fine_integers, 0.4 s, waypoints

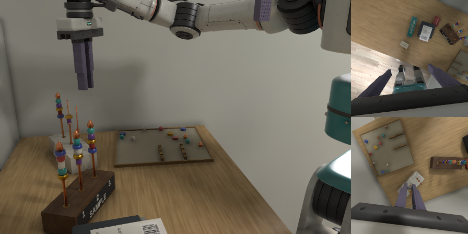R 372 -643 214, 1 1 -100, 88 48 1, 15. L 369 -51 403, 0 0 -100, 0 -100 0, 128. Base. Camera 770 158 416, -63 -71 -32, -75 66 0
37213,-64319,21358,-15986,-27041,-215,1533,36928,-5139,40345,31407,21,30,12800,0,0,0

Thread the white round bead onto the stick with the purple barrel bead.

40745,-66960,20751,-17612,-25965,-43,1057,36946,-5112,40335,31407,21,10,12800,9,0,-1
